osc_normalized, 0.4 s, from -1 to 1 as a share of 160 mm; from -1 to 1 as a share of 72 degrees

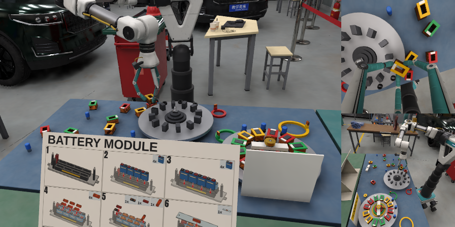R 469 -141 87, 0 -1 -100, -86 -51 1, 34, tips 0 -22 199, 21 12 199, -21 12 199. Base. Camera 1459 -25 573, -87 -3 -49, -1 100 -4

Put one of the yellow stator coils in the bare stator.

[0.018, 0.169, -0.025, -0.002, -0.001, 0.038, 0.78, 0.000, 0.000, 0.000, 0.000, 0.000, 0.000, 0.000, 0.000, 0.000, 0.000, 0.000, 0.000]
